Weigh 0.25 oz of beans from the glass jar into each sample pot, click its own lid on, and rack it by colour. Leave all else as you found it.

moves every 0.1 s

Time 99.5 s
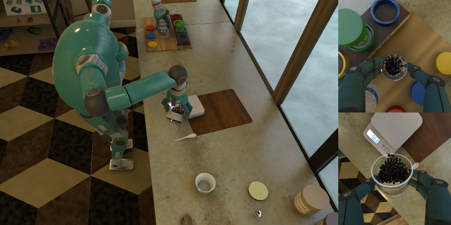C551 R512714426502600505592501460062t500457645i512537646m488536646e442661392 L494736616531591473434500425045t500531645i512470646m488469646e409668659

Lt500513501i500485501m500486501
Lt500523500i500477500m500478500
Lt500524500i500478500m500478500
Lt500514499i500487499m500487499
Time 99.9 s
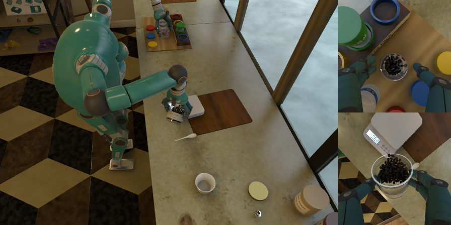C551 R512714426502600505592500460062t500457645i512537646m488536646e441661392 L494737616530591473434500425087t500553646i512449647m488449647e409668659

hold
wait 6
L500499500
L500497500
L500492500
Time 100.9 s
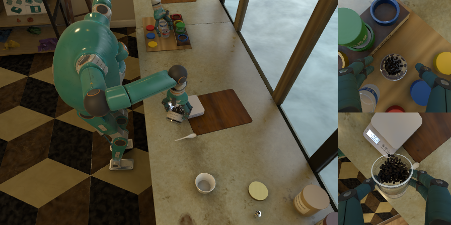C551 R512714426502600505592500460062t500457645i512537646m488536646e441661392 L494736616530591473434500425092t500555645i512446647m488446647e409668659

L500488500
L500485500
L499483501
L493480506502499502500
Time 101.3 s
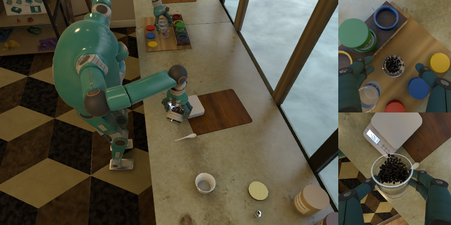C551 R512714426502600505592500460062t500457645i512537646m488536646e441661392 L494730616530591473434500425092t500555645i512446647m488446647e408667659

L485481512505498505500
L476487518508497509500
L470493523510497511500
L467498526511497512500
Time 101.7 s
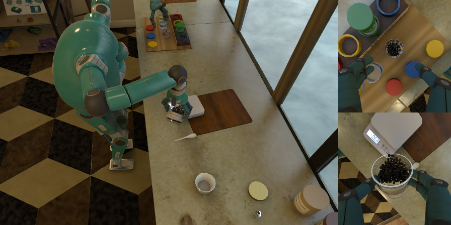C551 R512714426502600505592500460062t500457645i512537646m488536646e441661392 L484724623520597484437501422092t500555645i512446647m488446647e403665658

L466501526510497512500
L469506523509497511500
L475509520509497510500
L483513514506498507500
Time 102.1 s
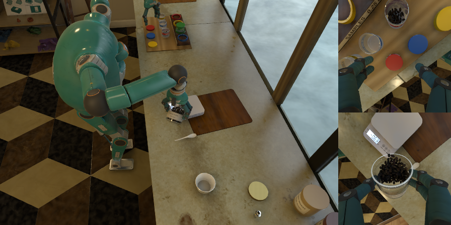C551 R512714426502600505592500460062t500457645i512537646m488536646e441661392 L471726633505600498440501420092t500555645i512446647m488446647e397664657

L490514508503499504500
L496509503
hold
hold
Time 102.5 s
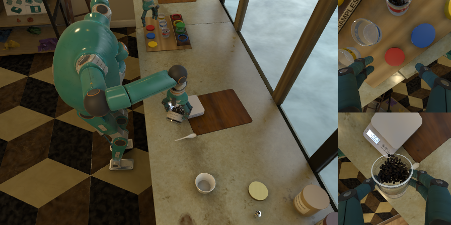C551 R512714426502600505592500460062t500457645i512537646m488536646e441661392 L468730635501600501441501419092t500555645i512446647m488446647e397664657

L500501500t500498500i500501500m500501500
L501510499t500487500i500509500m500509500
L502519499501500500500t500485500i500512500m500512500
L501522499t500490500i500512500m500512500
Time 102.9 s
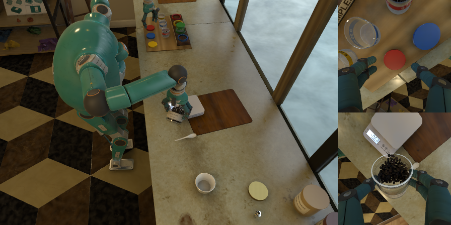C551 R512714426502600505592500460062t500457645i512537646m488536646e441661392 L468735635501600502441502419072t500543645i512455647m488455647e398664658

L500520499t500496500i500512500m500512500
L500516499t500498500i500512500m500512500
L500511500t500497500i500512500m500512500
L500505500t500492500i500511500m500511500
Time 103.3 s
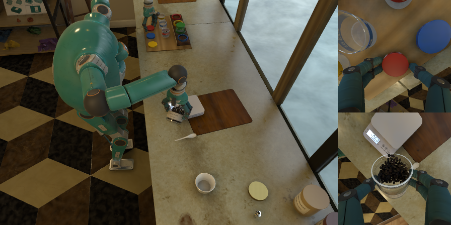C551 R512714426502600505592500460062t500457645i512537646m488536646e441661392 L468741635501600502441502419056t500541645i512468647m488468647e399665658

L500503501t500488500i500505500m500505500
Lt500499500i500501500m500501500
Lt500489498i500507498m500507498
Lt500479496i500516496m500516496
Lt500470492i500521494m500521494
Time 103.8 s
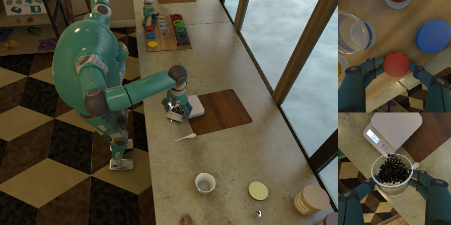C551 R512714426502600505592501460062t500457645i512537646m488536646e442661392 L468741635500600501441501419051t500539645i512471646m488471646e400665658

hold
Lt500470492i500520494m500520494
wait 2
L501492501
L502482500
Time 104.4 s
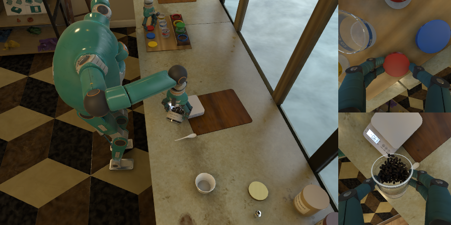C551 R512714426502600505592501460062t500457645i512537646m488536646e442661392 L468740635501600501441502419049t500538645i512472646m488472646e399665658

L506473496
L511469491
L521472484
L530479478
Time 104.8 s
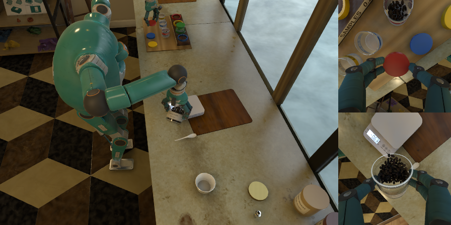C551 R512714426502600505592500460062t500457645i512537646m488536646e441661392 L474728631501600502441502419050t500538645i512472646m488472646e404665658

L535489475
L536497474
L533501476
L528503479
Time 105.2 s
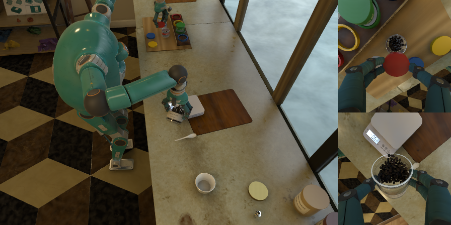C551 R512714426502600505592500460062t500457645i512537646m488536646e442661392 L489725621501600502441502419050t500538645i512472646m488472646e424670657

L521506485
L514508490e516502495
L507506495
hold
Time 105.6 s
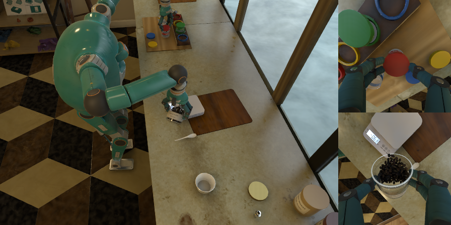C551 R512714426502600505592500460062t500457645i512537646m488536646e441661392 L496727616501600502441502419050t500538645i512472646m488472646e433672655

hold
hold
L496501499505500495500t500466489i500524492m500524492
L493502498510500491500t500456482i500533487m500533487
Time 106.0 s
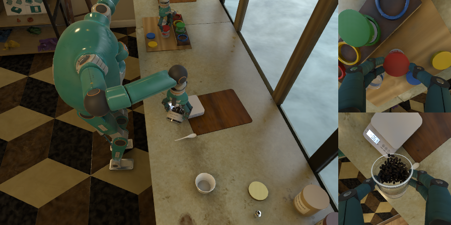C551 R512714426502600505592500460062t500457645i512537646m488536646e441661392 L495728616505600508441509420049t500538645i512472646m488472646e432672655

L494503498510500491500t500454481i500534487m500534487
L498504499507500494500i500535486m500534486
L501504501m500535486
L502502502
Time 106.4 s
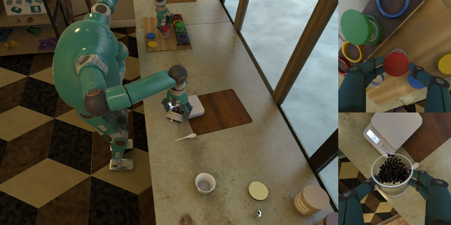C551 R512714426502600505592500460062t500457645i512537646m488536646e441661392 L494729616513598516442520421049t500537645i512472646m488472646e431672656

L502501503
L502500503
L502501503497500502500
L502502503494500505500
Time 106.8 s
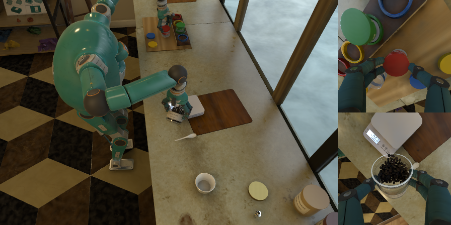C551 R512714426502600505592500460062t500457645i512537646m488536646e441661392 L495730617510599513442517421049t500537645i512472646m488472646e431672656

L502503503493500506500
L501503502493500505500
L501503501494500505500
L501503501494500504500
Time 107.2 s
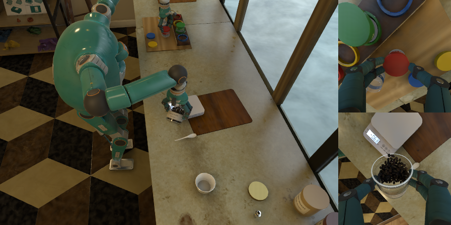C551 R512714426502600505592500460062t500457645i512537646m488536646e441661392 L495731617502600503441504419049t500537645i512472646m488472646e431673656

hold
hold
hold
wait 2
L499501500
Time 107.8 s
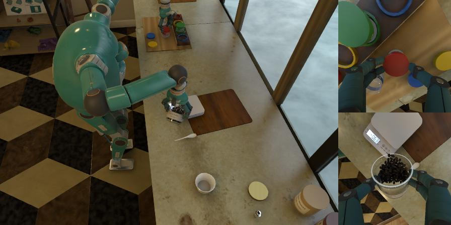C551 R512714426502600505592500460062t500457645i512537646m488536646e441661392 L495731617502600501441502419049t500537645i512472646m488472646e431673656

hold
hold
hold
L500504501
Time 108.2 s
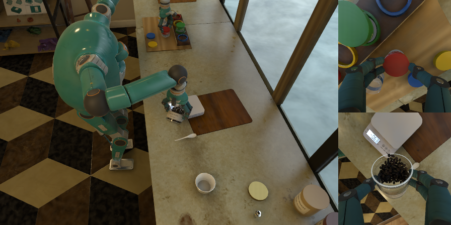C551 R512714426502600505592500460062t500457645i512537646m488536646e441661392 L495731617502600501441502419049t500537645i512472646m488472646e431673656

L500508501
L500511500500500501500
L499514500
L499515501
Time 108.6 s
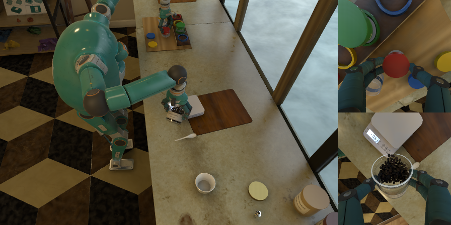C551 R511714426502600505592500460062t500457645i512537646m488536646e441660392 L495733617502600501441502419048t500537644i512472646m488471646e431674656

L499516501
hold
hold
L499505501
L499495501
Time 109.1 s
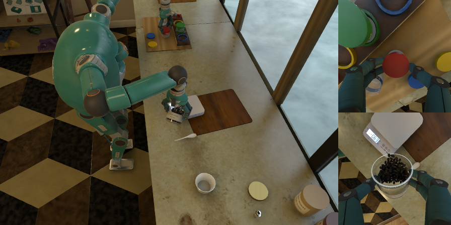C551 R512715426501600505592501460062t500457645i512537646m488536646e442661392 L495732617501600501441502419048t500537644i512472646m488471645e431674656

L500484501
L500474500
L499480499
hold
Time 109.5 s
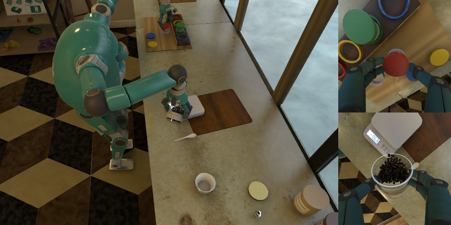C551 R512714426502600505592500460062t500457645i512537646m488536646e441661392 L495725617501600501441502419048t500537644i512471646m488471646e431672656

hold
hold
hold
hold
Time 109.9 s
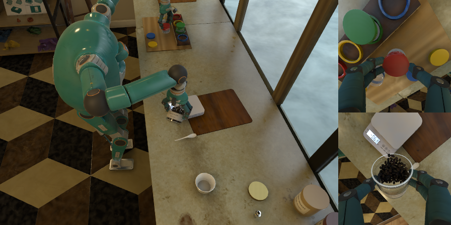C551 R512714426502600505592500460062t500457645i512537646m488536646e441661392 L495725617501600501441501419048t500537644i512471646m488471646e431672656

L501491503
L503482507
L507479516501500501500
L511482526502500502500
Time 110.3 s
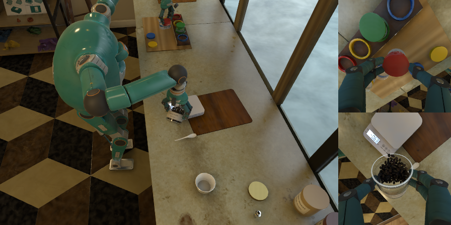C551 R512714426502600505592500460062t500457645i512537646m488536646e441661392 L497718622500600502441502419048t500537644i512471646m488471646e431671655

L515488535503500502500
L518493541503500502500e506497497
L519497544503500502500
L519499544503500502500
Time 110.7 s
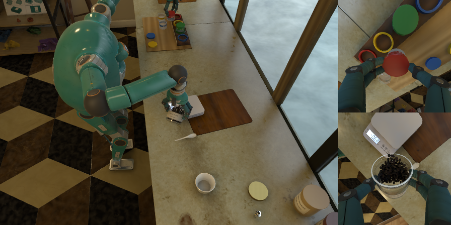C551 R512714426502600505592500460062t500457645i512537646m488536646e442661392 L505715640497600505441503419048t500537644i512471646m488471646e435670654

L519502544504500502500
L519505542504500502500
L517508537503500502500
L513511531503500501500
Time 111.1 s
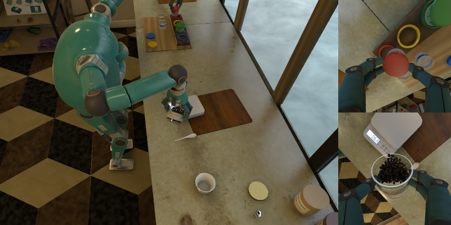C551 R512714426502600505592500460062t500457645i512537646m488536646e441661392 L512717658494599509441504420048t500537644i512471646m488471646e442672651

L509514522
L506514512502500500500
L503509505
L501504501
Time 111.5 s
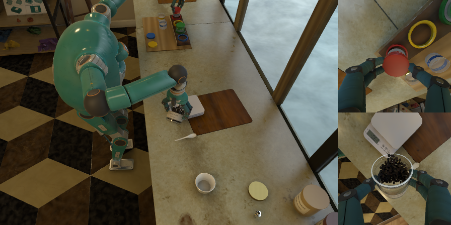C551 R512714426502600505592500460062t500457645i512537646m488536646e441661392 L514722663493599511441505420048t500537644i512471646m488471646e444675650

hold
hold
L499502499
L499505499
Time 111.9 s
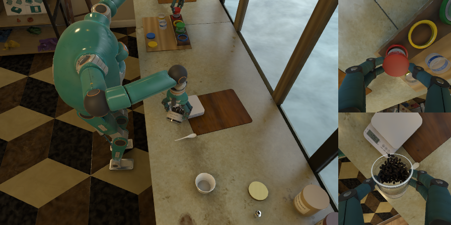C551 R512714426502600505592500460062t500457645i512537646m488536646e441661392 L514722662494599512441505420048t500537644i512471646m488471646e444675651

L500508499499500500500
L500509500
L500509500
L500508500
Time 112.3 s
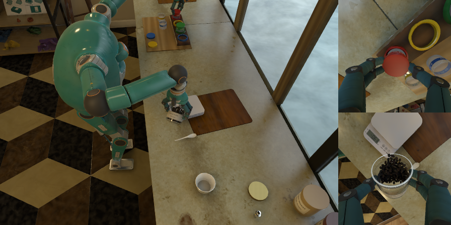C551 R512714426502600505592500460062t500457645i512537646m488536646e442661392 L514726662494599511441505420048t500537644i512471646m488471646e444676651

L500505500
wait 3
L500502500t500476494i500519495m500519495
L500500500t500499500i500501500m500501500
L500498500t500501500i500499500m500499500
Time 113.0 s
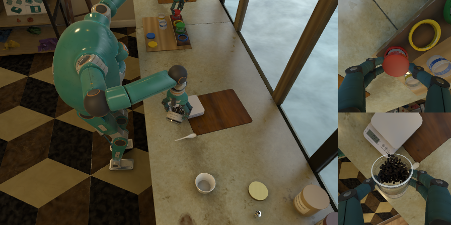C551 R512714426502600505592501460062t500457645i512537646m488536646e442661392 L514726662494599511441505420050t500537644i512471647m488470646e444676651

L500495500t500503500i500498500m500498500
L500489500t500503500i500497500m500497500
L499484500t500507500i500489500m500489500
L494481495498501498500t500512501i500484500m500484500
